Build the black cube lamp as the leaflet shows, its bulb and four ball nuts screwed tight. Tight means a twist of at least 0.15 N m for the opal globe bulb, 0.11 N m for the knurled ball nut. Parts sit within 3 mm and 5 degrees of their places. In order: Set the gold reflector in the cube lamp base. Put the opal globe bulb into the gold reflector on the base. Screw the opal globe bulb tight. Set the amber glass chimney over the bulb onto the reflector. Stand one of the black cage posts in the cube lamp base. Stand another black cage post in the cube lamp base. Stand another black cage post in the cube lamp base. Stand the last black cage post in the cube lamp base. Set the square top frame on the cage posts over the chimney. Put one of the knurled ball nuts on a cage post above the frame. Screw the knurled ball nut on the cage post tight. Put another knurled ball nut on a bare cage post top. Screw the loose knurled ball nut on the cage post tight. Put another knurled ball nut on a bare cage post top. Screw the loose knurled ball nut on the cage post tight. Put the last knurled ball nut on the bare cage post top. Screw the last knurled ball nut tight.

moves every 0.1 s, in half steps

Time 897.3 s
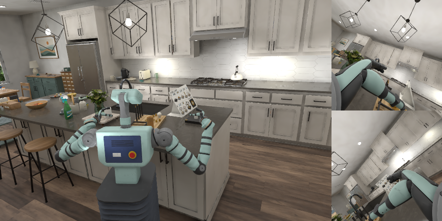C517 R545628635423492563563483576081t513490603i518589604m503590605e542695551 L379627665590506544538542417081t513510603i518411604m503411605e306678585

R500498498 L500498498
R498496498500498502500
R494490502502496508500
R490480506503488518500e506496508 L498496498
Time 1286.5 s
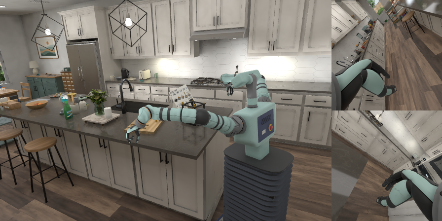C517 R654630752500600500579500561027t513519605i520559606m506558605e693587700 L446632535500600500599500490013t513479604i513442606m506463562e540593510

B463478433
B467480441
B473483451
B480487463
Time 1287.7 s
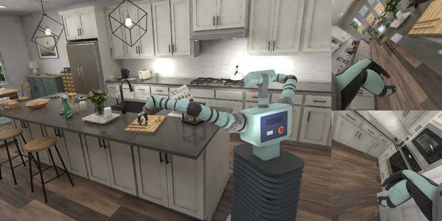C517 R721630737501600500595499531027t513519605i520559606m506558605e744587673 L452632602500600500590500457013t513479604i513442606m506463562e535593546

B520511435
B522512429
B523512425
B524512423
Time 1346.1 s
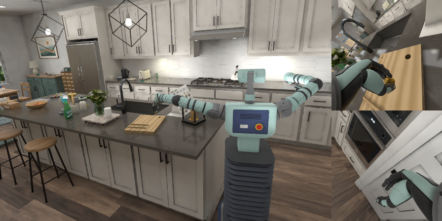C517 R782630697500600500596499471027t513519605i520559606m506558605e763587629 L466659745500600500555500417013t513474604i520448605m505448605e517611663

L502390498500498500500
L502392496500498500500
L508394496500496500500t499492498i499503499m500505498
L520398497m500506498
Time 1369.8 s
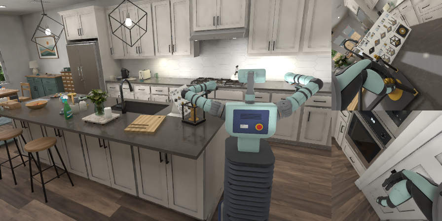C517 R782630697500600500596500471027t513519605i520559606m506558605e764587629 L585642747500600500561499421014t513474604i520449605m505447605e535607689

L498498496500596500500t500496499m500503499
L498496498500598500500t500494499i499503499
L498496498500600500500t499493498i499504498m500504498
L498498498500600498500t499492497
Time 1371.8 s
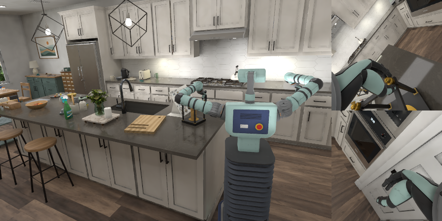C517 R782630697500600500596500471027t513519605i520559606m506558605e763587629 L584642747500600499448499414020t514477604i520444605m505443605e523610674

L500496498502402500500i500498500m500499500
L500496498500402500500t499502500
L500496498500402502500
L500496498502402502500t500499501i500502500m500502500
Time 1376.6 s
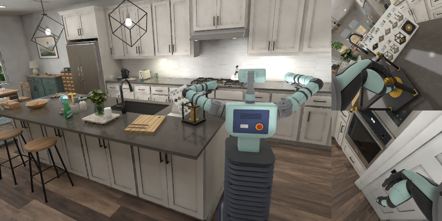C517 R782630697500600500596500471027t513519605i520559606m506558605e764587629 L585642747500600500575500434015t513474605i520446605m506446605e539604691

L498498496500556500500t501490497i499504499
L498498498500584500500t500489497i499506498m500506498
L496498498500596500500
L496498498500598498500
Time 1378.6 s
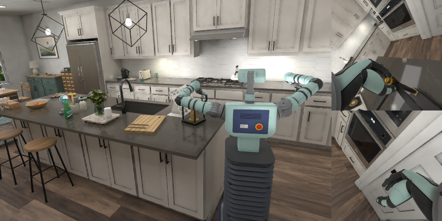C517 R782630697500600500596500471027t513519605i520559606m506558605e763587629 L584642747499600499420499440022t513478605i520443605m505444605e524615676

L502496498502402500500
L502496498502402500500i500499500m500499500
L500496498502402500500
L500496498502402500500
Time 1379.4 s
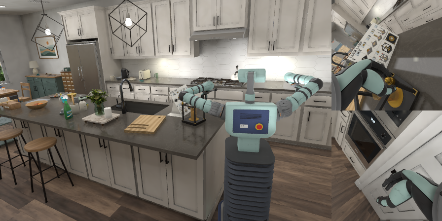C517 R782630697500600500596499471027t513519605i520559606m506558605e763587629 L584642746501600499554499416019t513476604i520444605m505444605e533609687

L500494500502436504500i500504500
L500494498500470504500t500498500i500501500e527478517
L498496496498500502500t501493497i500502499m500503498
L498498496498522500500
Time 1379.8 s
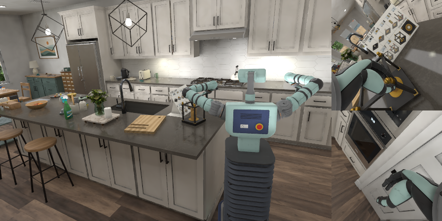C517 R782630697500600500596500471027t513519605i520559606m506558605e763587629 L585642747500600500575500433015t513474604i520446605m505447605e539604691

L498498498500554500500t501494498
L498496498500584500500t500493498i499505499m500504499
L498496498500596498500
L498496498500600498500t499492498i499506499m500505499
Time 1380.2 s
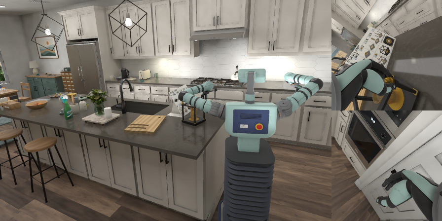C517 R782630697500600500596500471027t513519605i520559606m506558605e764587629 L584642747500600499529499404013t514473604i520447605m505448605e529610683

L498496498502600500500t500490498
L498496498502600498500t500490497
L500496498500600498500
L500496498500598498500
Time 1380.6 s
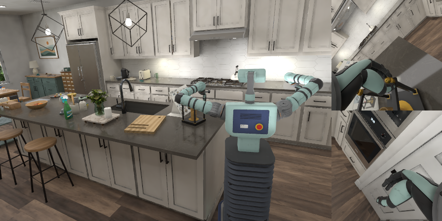C517 R782630697500600500596500471027t513519605i520559606m506558605e763587629 L584642746499600499456499410012t514473604i520447605m505448605e523611674

L498496500500598498500
L498496500500598498500e516530535
L500496498500600498500
L502496498500594498500t499493498i499504499m500503499
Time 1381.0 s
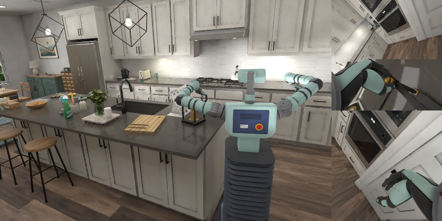C517 R782630697500600500596500471027t513519605i520559606m506558605e763587629 L584642747500600500407500463012t514473604i520447605m505448605e526616680

L502496498500564500500t500497500i500501500m500501500
L502496498500532500500t500501500i500499500m500499500
L502496496500514500500t500501500i500499500m500498500
Lt499502500i500498500m500498500
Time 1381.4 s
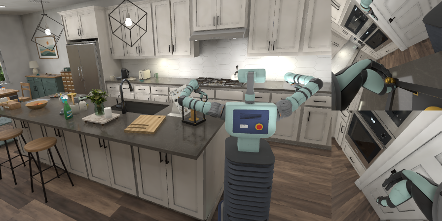C517 R782630697500600500596500471027t513519605i520559606m506558605e764587629 L584642747501600500400501494016t514475604i520446605m505447605e530620686

Lt500502500i500497500m500497500
Lt500503500i500497500m500497500
hold
Lt499502500m500497500
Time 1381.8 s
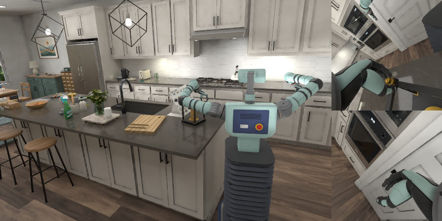C517 R782630697500600500596500471027t513519605i520559606m506558605e763587629 L584642747500600500400500495022t514478604i520443605m505444605e530620686

L500498496500498500500
L498498496500488500500t499501500
L498496498500474500500
L500496498500448500500
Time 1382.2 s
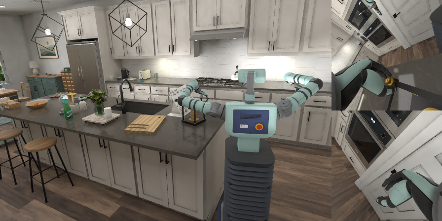C517 R782630697500600500596500471027t513519605i520559606m506558605e764587629 L584642747500600500402500480024t513479604i520442605m505442605e528619684

L500496496500424500500t500497500i500503500m500503500
L500496496500412500500t500495500i500505500m500505500
L500496496500416500500i500505500m500505500
L500496496502442498500t500496500i500505500m500505500
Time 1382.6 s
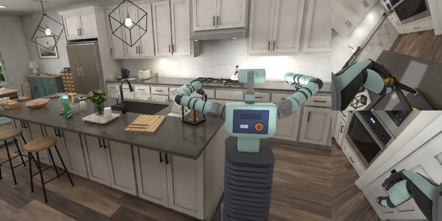C517 R782630697500600500596500471027t513519605i520559606m506558605e763587629 L584642747500600500431499427016t513475605i520447606m505446605e523612675

L500496498502470498500t500496499i500503499m500502499
Lt501488496i499506498m500505497
L500498498500500500500t502480492i498509496m499509495
L500498498500512500500t503479491
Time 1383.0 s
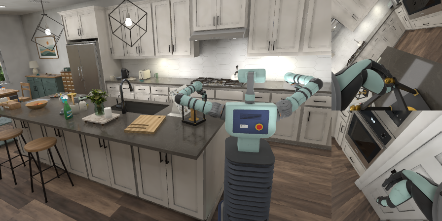C517 R782630697500600500596500471027t513519605i520559606m506558605e763587629 L584642747500600500436500423011t513473604i520449605m505448604e523611674

L500496498500524500500t502482493m500508497
L500496498500528500500t502485495i499507498m500507498
L500496498500530500500t501483494i499509497m500508497
L500496498500530500500t501486496i499507498m500506498
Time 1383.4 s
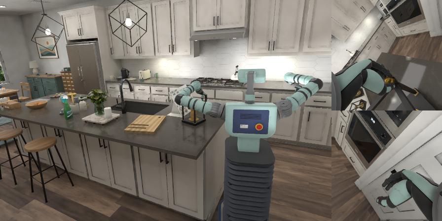C517 R782630697500600500596500471027t513519605i520559606m506558605e763587629 L584642747500600500421500439011t514473604i520449605m505448605e523613675

L500496498500530500500
L500496498500530500500t500486495
L500498498500530500500
L502498498500528500500t499487496
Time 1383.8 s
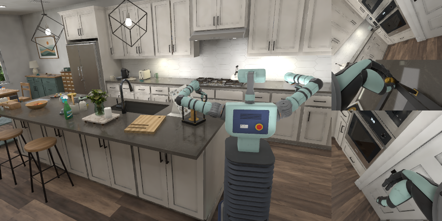C517 R782630697500600500596500471027t513519605i520559606m506558605e763587629 L584642747500600500409500458012t514473604i520448605m505448605e525616679

L502496498500528500500
L500496498500530500500t500484494i498509497m500507497e511506521
L500498498502530502500t500481493
L502498496502528502500i498510497m500507497
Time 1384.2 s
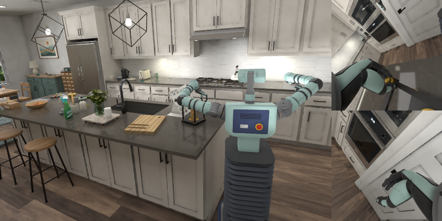C517 R782630697500600500596500471027t513519605i520559606m506558605e763587629 L584642747500600500402500479011t515473604i520449605m505449605e527617682

L500496496500526500500
L500496498498518500500t499482493
hold
Lt498483493i499509496
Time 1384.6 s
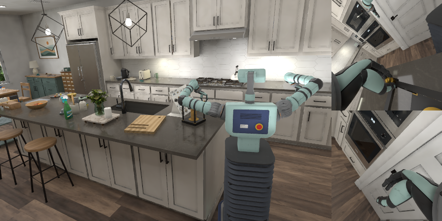C517 R782630697500600500596500471027t513519605i520559606m506558605e763587629 L584642747500600499401500489011t515473604i520449605m505449605e529618685

hold
Lt498488496i499506498m500505498
Lt499496499i499502500m500502499
Lt500501500i500499500m500499500
Lt500501500i500499500m500499500
Lt500501500i500498500m500498500
Lt500502500i500498500m500498500
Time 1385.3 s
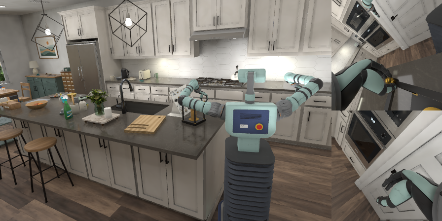C517 R782630697500600500596500471027t513519605i520559606m506558605e764587629 L584642747500600499401500489016t515475604i520446605m505446605e529618685

Lt499504500i500495500m500495500
Lt498504500i500496500
hold
hold
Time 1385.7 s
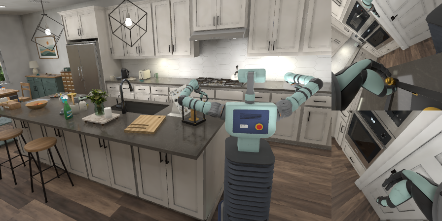C517 R782630697500600500596500471027t513519605i520559606m506558605e763587629 L584642747500600499401500489024t514479604i520442605m506442605e529618685

L500498498502498500500
L500498496502488500500
L500498496500476500500
L500496496500454500500
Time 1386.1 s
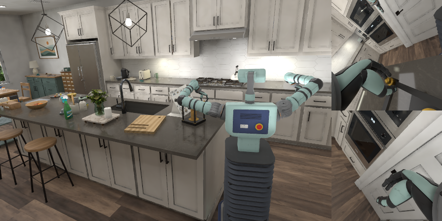C517 R782630697500600500596500471027t513519605i520559606m506558605e763587629 L584642747500600500403500475025t513479604i520442605m506442605e528618683

L500496496500432500500t499497500i500503500m500502500
L498496496500424500500t499495500i500505500m500504500
L500496498502428498500t500495500i500505500m500504500
L502496498502448498500t500496500i500505500m500504500
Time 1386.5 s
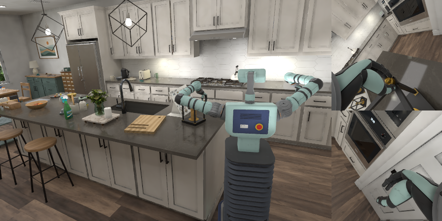C517 R782630697500600500596500471027t513519605i520559606m506558605e763587629 L584642747500600500429500430017t513475605i520447605m505446605e523612675

L500496498500472498500t500501500m500504500
L500496500500490500500t501495498i500502499m500501499
L500498498500500500500t501486496i499505498m500504498
L498498496500512500500t501486496
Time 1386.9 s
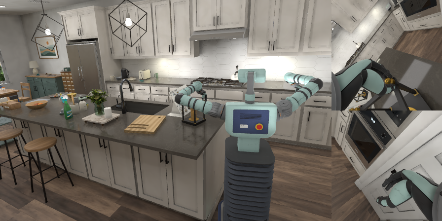C517 R782630697500600500596500471027t513519605i520559606m506558605e763587629 L584642747500600500434500425013t513474604i520449605m506447604e523611674

L498496498502524500500
L500496498502530500500t501487496i499506498m499505498
L500496498500532500500
L500496498500532500500t500484494i499508497m499506497
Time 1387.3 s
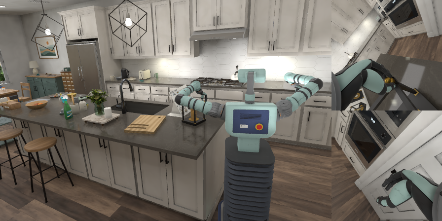C517 R782630697500600500596500471027t513519605i520559606m506558605e763587629 L584642747500600500419500442012t515473604i520448605m505448604e523613675

L500496498500532500500t499482493i499509497m500506497
L500496498500530500500t498481492i499510496m500507497
L502496498500530500500
L502496498500530500500
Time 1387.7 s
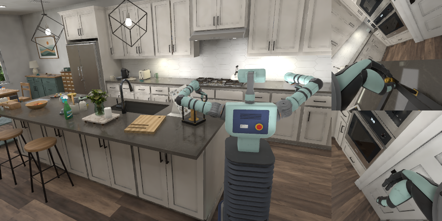C517 R782630697500600500596500471027t513519605i520559606m506558605e763587629 L584642747500600500407500462011t516472604i521449605m505449604e525616679

L500496498500530500500t497482493
L502496498500532500500
L502496498500530502500
L502496500500518502500t495482493
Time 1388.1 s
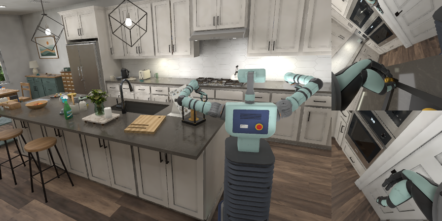C517 R782630697500600500596499471027t513519605i520559606m506558605e763587629 L584642747500600500401500483010t517472604i521449604m504449604e528618683

L502496498
hold
L500496498500500500500
L502496498
Lt496486495i498507498m500505498
